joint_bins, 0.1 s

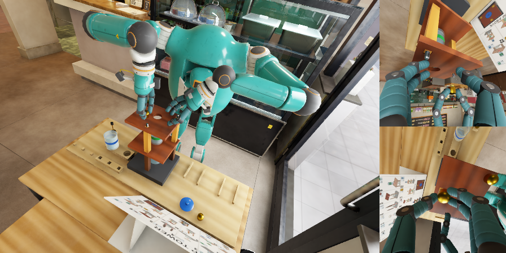R joints 105 51 -68 89 102 -99 -127, 492 -113 370, -1 0 -100, -99 -16 1, 17, tips 0 -17 145, 12 16 146, -12 17 147. L joints 88 53 -60 118 -97 58 104, 434 -38 334, 21 -62 -76, 95 31 0, 51, tips 0 34 145, 12 -34 147, -12 -33 147. Torso joints 468. Base. Camera 923 95 751, -74 -9 -67, -25 96 15

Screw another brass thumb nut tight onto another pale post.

127 127 128 129 127 129 126 3 128 128 128 128 128 128 128 128 128 128 128 128 128 128 128 128 105 128 128 128 128 128 128 128 128 128 128 128 128 128
